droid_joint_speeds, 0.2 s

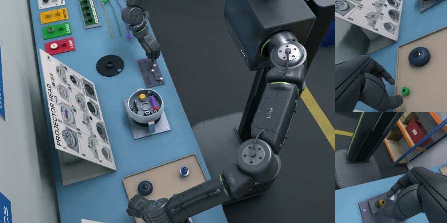R joints 89 61 -124 105 119 -56 -100, 367 -249 48, 4 -6 -100, -58 81 -7, 9, tips 13 24 105, 13 55 106, 5 36 63, -8 34 56, -18 33 50. L joints 72 55 -98 55 135 -50 -77, 573 389 53, 0 0 -100, -58 81 0, 13, tips 13 -21 104, 13 -57 105, 5 -37 62, -8 -34 55, -18 -33 50. Torso joints 754. Base. Camera 598 774 1202, -15 -53 -83, -96 28 0

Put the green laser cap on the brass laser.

[-0.21, -0.02, 0.14, -0.06, -0.08, 0.02, 0.00, 0.99, 0.000, 0.036, 0.000, 0.001, -0.032, 0.000, 0.000, 0.000, 0.000, 0.000, 0.000, 0.000, 0.000, 0.000, 0.000, 0.00, 0.00, 0.00, 0.00, 0.00, 0.00, 0.00, 0.84, 0.000, 0.000, 0.000, 0.000, 0.000, 0.000, 0.000, 0.000, 0.000, 0.000, 0.000, 0.000, 0.000, 0.000, 0.000, 0.000, 0.000, 0.000, 0.00]
